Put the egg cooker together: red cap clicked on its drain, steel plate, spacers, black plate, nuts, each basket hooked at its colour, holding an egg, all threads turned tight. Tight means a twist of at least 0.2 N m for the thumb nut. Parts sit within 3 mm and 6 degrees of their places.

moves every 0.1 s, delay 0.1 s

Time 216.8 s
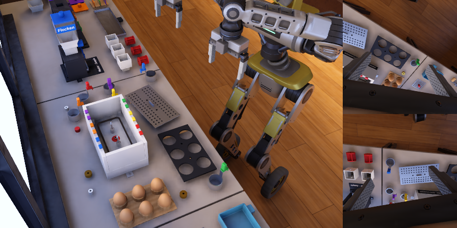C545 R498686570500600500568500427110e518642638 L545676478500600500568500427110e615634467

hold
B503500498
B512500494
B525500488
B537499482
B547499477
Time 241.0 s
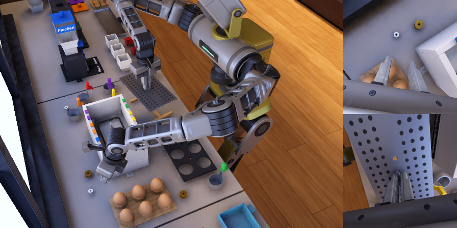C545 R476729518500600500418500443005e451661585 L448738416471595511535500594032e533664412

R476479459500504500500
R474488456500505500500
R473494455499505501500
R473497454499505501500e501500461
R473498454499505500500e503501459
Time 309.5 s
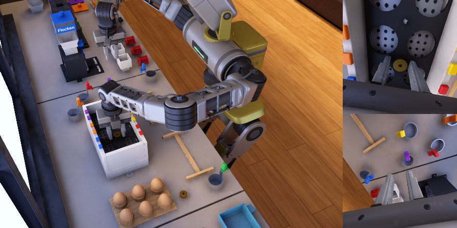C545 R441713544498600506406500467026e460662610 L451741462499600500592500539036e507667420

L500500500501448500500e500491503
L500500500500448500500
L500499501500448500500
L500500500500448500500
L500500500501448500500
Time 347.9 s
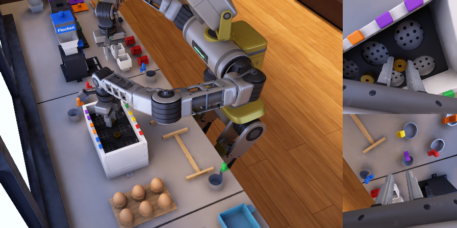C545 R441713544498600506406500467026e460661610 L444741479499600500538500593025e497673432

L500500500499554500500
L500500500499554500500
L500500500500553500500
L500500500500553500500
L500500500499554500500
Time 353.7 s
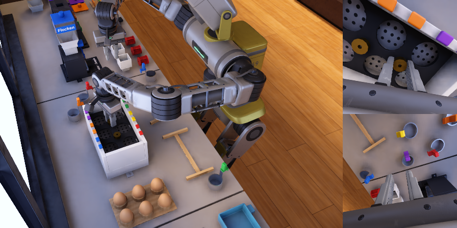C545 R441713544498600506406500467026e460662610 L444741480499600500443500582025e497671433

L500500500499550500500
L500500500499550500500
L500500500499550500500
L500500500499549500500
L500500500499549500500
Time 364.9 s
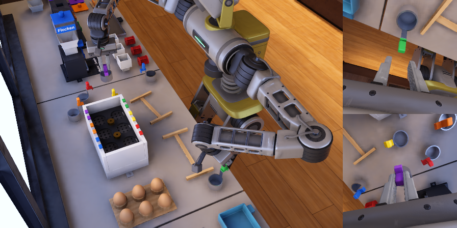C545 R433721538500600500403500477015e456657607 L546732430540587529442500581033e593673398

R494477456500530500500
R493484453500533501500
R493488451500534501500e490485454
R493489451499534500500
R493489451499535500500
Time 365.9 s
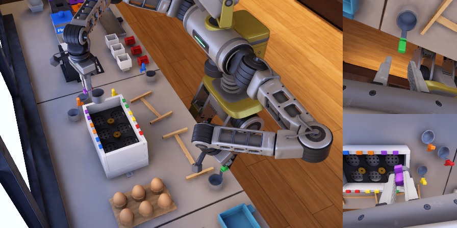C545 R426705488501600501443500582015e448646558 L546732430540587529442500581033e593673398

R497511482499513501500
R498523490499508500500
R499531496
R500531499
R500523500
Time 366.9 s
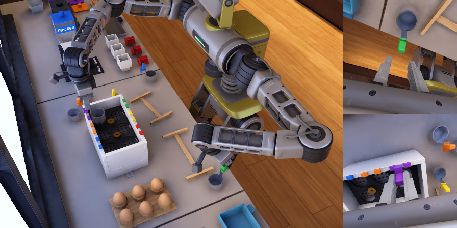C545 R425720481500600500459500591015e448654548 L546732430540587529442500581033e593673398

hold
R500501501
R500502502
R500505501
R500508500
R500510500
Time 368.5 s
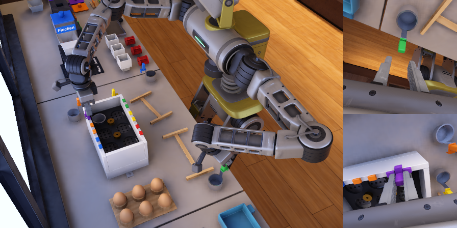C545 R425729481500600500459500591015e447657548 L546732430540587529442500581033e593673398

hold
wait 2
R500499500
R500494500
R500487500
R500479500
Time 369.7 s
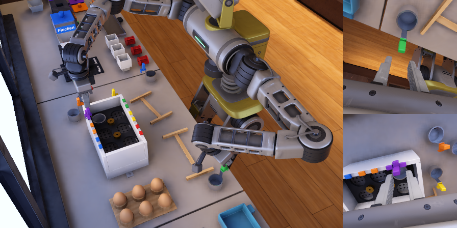C545 R423718484500600500459500591029e447652551 L546732430540587529442500581033e593673398

R479514537
R477514539
R477514539501501500500
R479514536501501501503
R484516528
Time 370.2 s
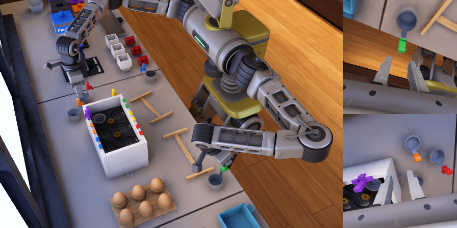C545 R412725504500600500459500591029e445655566 L546732430540587529442500581033e593673398

R489517520500500500500
R494515510
R498511503
R500505500
hold
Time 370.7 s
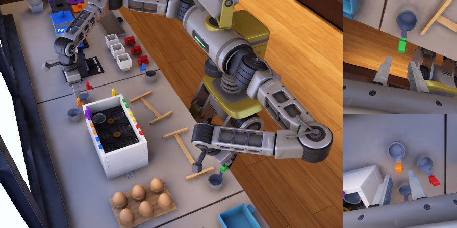C545 R407733513500600500459499591032e444659572 L546732430540587529442500581033e593673398

R500500500
hold
R500501499
R500507499
R500514499
R500521499
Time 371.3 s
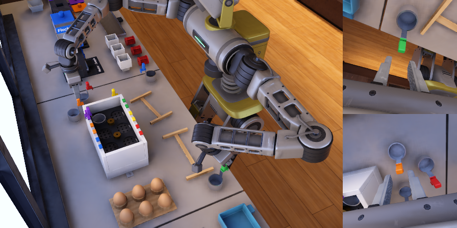C545 R407735513500600500459499591032e444660571 L546732430540587529442500581033e593673398

R500525499
R500521500e499509496
R500513500e500504498
R500506500e500502499
R500502500499500500468
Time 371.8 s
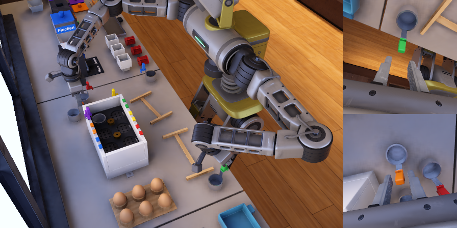C545 R407745513500600501459499591032e443665569 L546732430540587529442500581033e593673398

hold
hold
hold
R500498500
R500492500
R500482500
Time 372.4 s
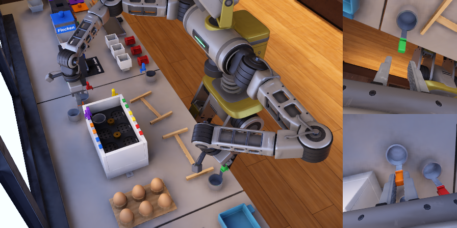C545 R407745513500600500459500591015e443665570 L546732430540587529442500581033e593673398

R500467500
R500455500
R500448499500499500500
R501446498501497499500
R502446496501493500500e506474497
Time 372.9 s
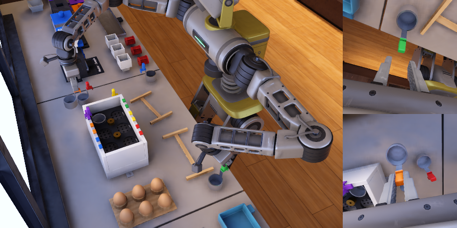C545 R407723512500600500458500591015e445656572 L546732430540587529442500581033e593673398

R504448493500487500500e507474495
R507455488500478500500e505482491
R508464484500470500500e503489487
R510477481500466500500e502493486
R510488481500464500500
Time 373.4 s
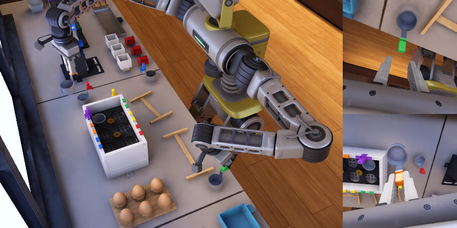C545 R410699506500600500427500568015e447646569 L546732430540587529442500581033e593673398

R510496481500463500500
R510500481500463500500
R510501481500464500500
R511501481500464500500
R510500480500464500500
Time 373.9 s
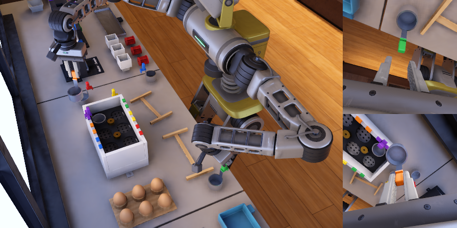C545 R415697496500600500400500506015e447646561 L546732430540587529442500581033e593672398

R510500480500464500500
R510500481500463500500
R510500481500463500500
R510500481500464500500
R511501481500464500500
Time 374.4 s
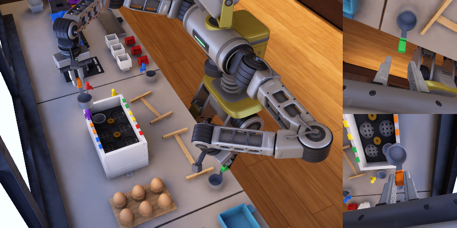C545 R421697485500600500420500441015e448648552 L546732430540587529442500581033e593672398

R511500481500463500500
R510500481500463500500e506499483
R510500480499463500500
R510500480499464500500
R511500481500464500500
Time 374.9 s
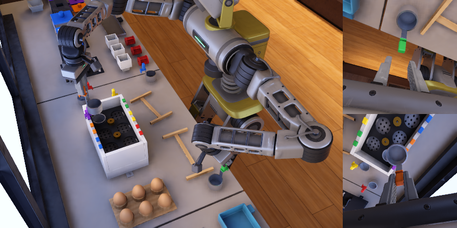C545 R427698474500600500477500403015e451649543 L546732430540587529442500581033e593673398

R510501481500464500500
R509505483500467500500
R508511486500472500500
R505523490500481500500
R503536494500489500500
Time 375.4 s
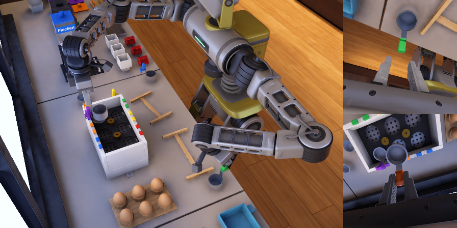C545 R432701465500600500535500406015e453652534 L546732430540587529442500581033e593673398

R501540498
R500536500500499500500
R500526501
R500516500
R500507500
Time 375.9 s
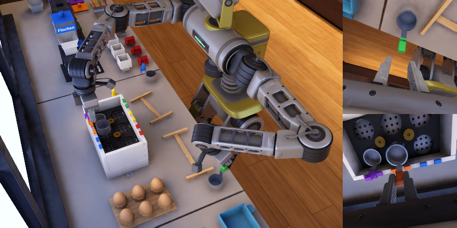C545 R432719464500600500541500409015e452661534 L546732430540587529442500581033e593673398

hold
hold
R500501500
R501502500
R501505500
R500508500
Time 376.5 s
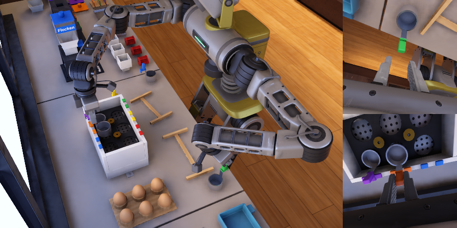C545 R432721464500600500541500409015e452662534 L546732430540587529442500581033e593673398

R500510500
R500510500
R501509500
R500508500
R500507500
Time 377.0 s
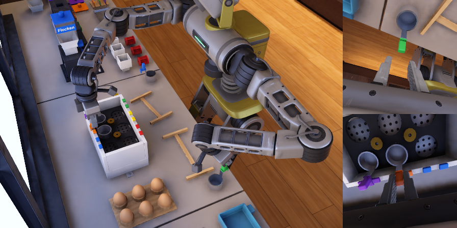C545 R432726464500600500541500409015e451665534 L546732430540587529442500581033e593673398

R500505500
R500503500
R500502500
hold
hold
R500501500500500500511
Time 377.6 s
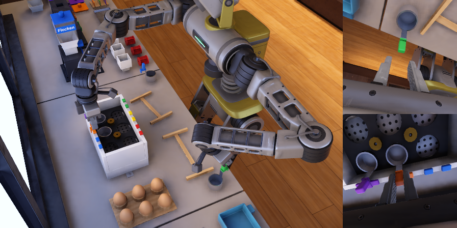C545 R432728464500600500541500409015e451666534 L546732430540587529442500581033e593673398

hold
hold
hold
R500496500
R500489500
R500481500
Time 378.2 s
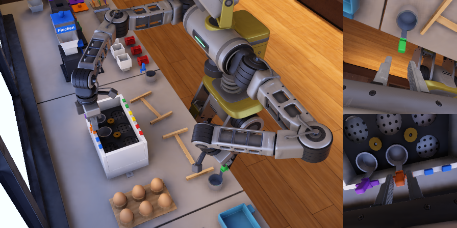C545 R432728464500600500541500409026e451666534 L546732430540587529442500581033e593673398

R500474500
R501477504500503500500
R502487511500508500500
R502497520500515500500
R503504530500523500500
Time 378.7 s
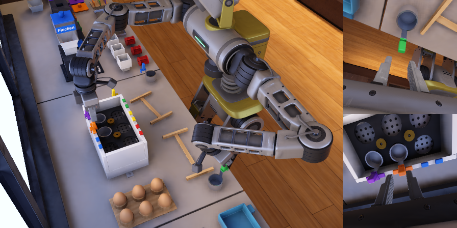C545 R433718466500600500536500407026e451661537 L546732430540587529442500581033e593673398

R505507538500529500500e487494539
R506508542500533500500e490492544
R506508544500535499500
R506508545500535499500
R506508545501534499500
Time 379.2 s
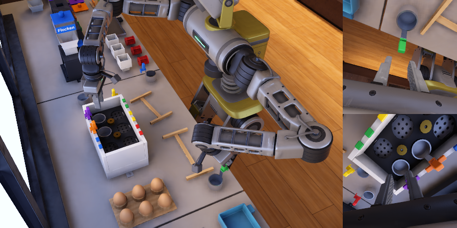C545 R435721487499600500482499402026e445658558 L546732430540587529442500581033e593673398

R506508544501534500500
R506508544500535500500
R506508544500535500500
R505508541500532499500
R504507537501529499500
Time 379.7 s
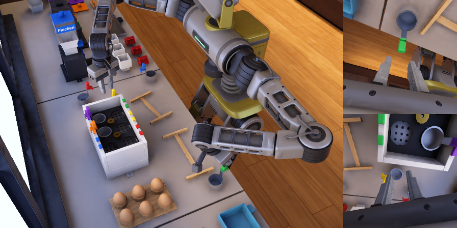C545 R439726511499600500426499433026e446658582 L546732430540587529442500581033e593673398

R504508530501523500503e508500527
R503511522500517500500
R502513513500511500500
R501513506
R500509501
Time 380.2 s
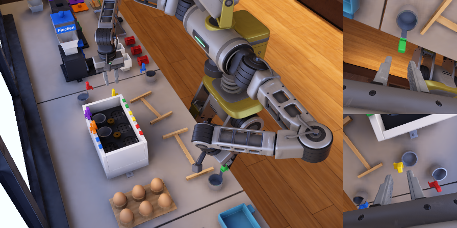C545 R441731526500600500406500466029e449660596 L546732430540587529442500581033e593673398

hold
R500501500
hold
hold
R499506500500501500500
R499514500
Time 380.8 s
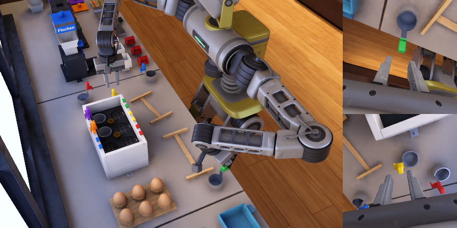C545 R441733526500600500406500467029e449661595 L546732430540587529442500581033e593673398

R499522500
R500525499
R500520500
R500513500
R500506500
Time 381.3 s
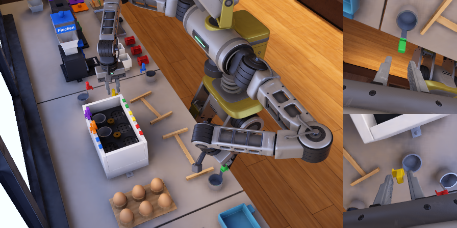C545 R441744526500600500405500468029e448665594 L546732430540587529442500581033e593673398

hold
hold
R500499500500500500471
hold
hold
R500500500
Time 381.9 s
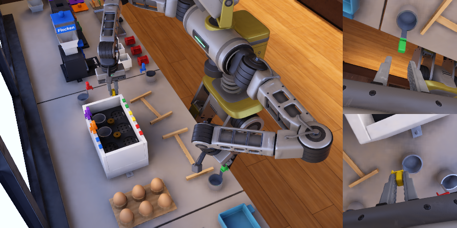C545 R441745526500600500405500468011e448666594 L546732430540587529442500581033e593673398

R500499500
R500493500
R500483500
R500469500e503484503
R500457500
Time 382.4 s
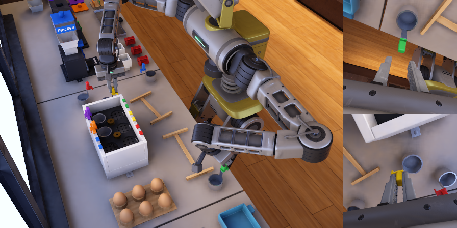C545 R441740526500600500405500468011e448665594 L546732430540587529442500581033e593673398

R500450500
R501448499
R503451493
R506458486500499500500
R512471474500498500500e496482475
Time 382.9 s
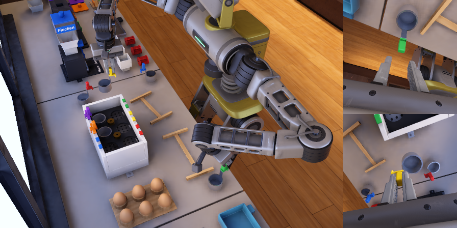C545 R441714524500600500405500467011e451654596 L546732430540587529442500581033e593673398

R518484463500498500500e493484464
R521494456500498500500e493487456
R522499453500498500500
R522500452499497500500
R522501452499497500500
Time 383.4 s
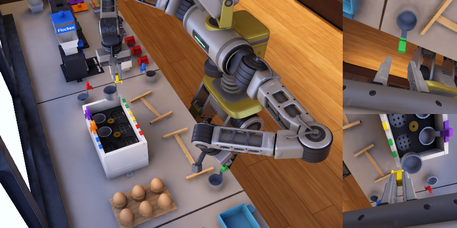C545 R452707502500600501407500464011e448646576 L546732430540587529442500581033e593673398

R522501454500498500500
R521501457500498500500
R516505466499498500500
R511512477
R505521488
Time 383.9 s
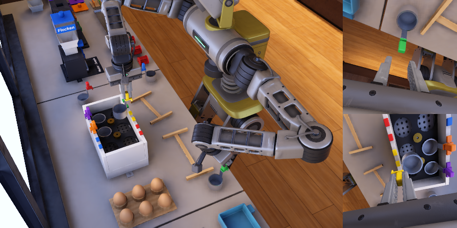C545 R462709480500600500409500460011e449646552 L546732430540587529442500581033e593673398

R501527496e499509493
R500524499
R500515500
R500507501
hold
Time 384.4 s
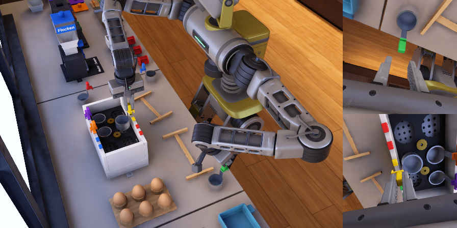C545 R463720478500600500409500460011e449651547 L546732430540587529442500581033e593673398

hold
hold
R500501500500499500500
R501502500
R501505500
R500508500
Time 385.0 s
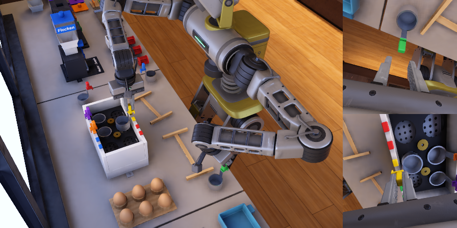C545 R463721478500600500409500459011e448651547 L546732430540587529442500581033e593673398

R500509500
R500509500
R500509500
R500509500
R500507500
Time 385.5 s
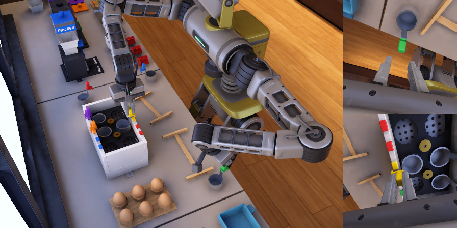C545 R463726478500600500409500459011e448654547 L546732430540587529442500581033e593673398

R500505500
R500503500
hold
hold
R500500500
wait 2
R500500500500500500511
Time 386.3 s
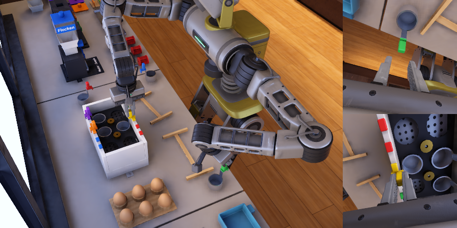C545 R463728478500600500409500459011e448655546 L546732430540587529442500581033e593673398

hold
hold
hold
R500496500
R500489500
R500481501
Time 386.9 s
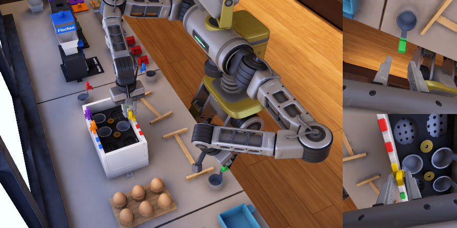C545 R463728478500600500409500459022e448655546 L546732430540587529442500581033e593673398

R500475502
R501478507499500499500
R501489516498500499500
R502499528496500498500
R502505540494500497500
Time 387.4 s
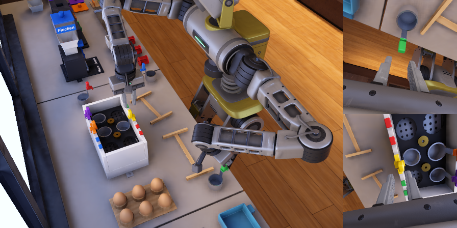C545 R463718482501600498409500459022e448650552 L546732430540587529442500581033e593673398

R503508548493500497503
R503509550493500496500e500508564
R504509550493500496500e507509565
R504509550493500497500
R503508550493500497500
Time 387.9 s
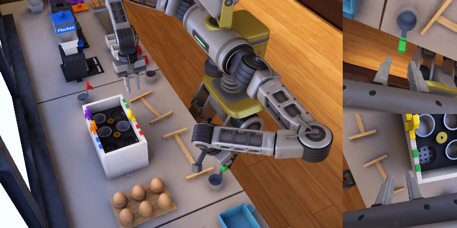C545 R465722507507599485409500459025e447654584 L546732430540587529442500581033e593672398

R502508551493500496500
R503509551493500496500
R503509550493501496500
R503508550493501496500
R503508550493500497500
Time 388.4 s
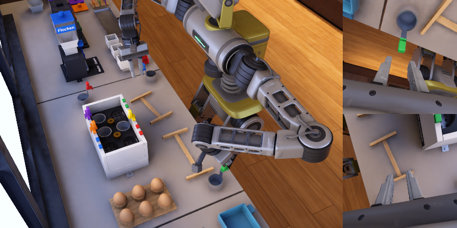C545 R467726534513595471409500459025e466666622 L546732430540587529442500581033e593673398

R503508550493500497503
R503508550494500496500
R503507546494500497500e560515516
R502507539495500498500e549515509
R501505529496500498500e533510504
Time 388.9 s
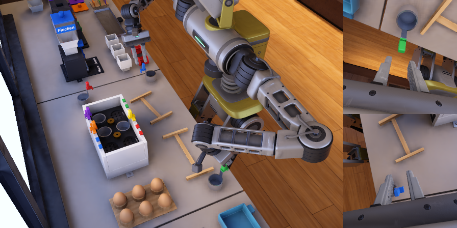C545 R469730561518589458409500460028e503676641 L546732430540587529442500581033e593673398

R501503519e519503502
R501502510499500499500
hold
hold
hold
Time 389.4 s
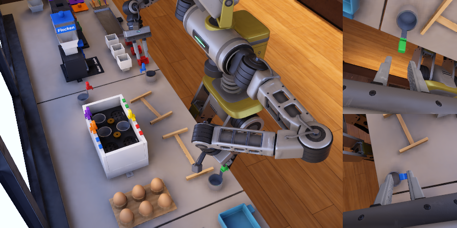C545 R470732570520586454408500460028e514678642 L546732430540587529442500581033e593673398

hold
R499506500
R499514500
R500521500
R500524500
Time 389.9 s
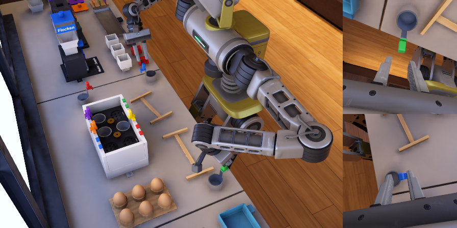C545 R469736570520587454408500460028e513678642 L546732430540587529442500581033e593673398

R500520501
R500513501
R500506500
R500502500
hold
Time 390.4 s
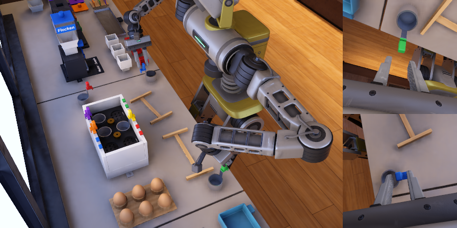C545 R469744570520587454408500460028e510677642 L546732430540587529442500581033e593673398

R500500500501500500472
hold
hold
hold
R500498500
R500492500
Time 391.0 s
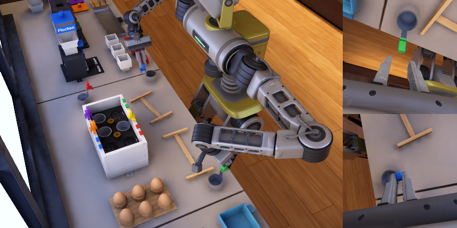C545 R470744570520587455409500460011e510677642 L546732430540587529442500581033e593673398

R500484499e506505500
R499470496
R498458492
R497454485
R495455477
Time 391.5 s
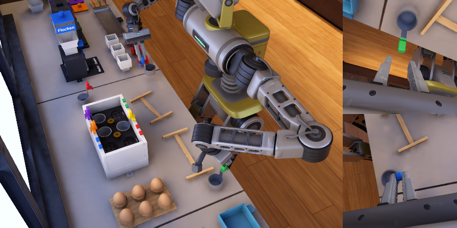C545 R469731569520587455408500460011e512678642 L546732430540587529442500581033e593672398

R492461467499499500500
R491469459
R489478454
R489484451
R488488450
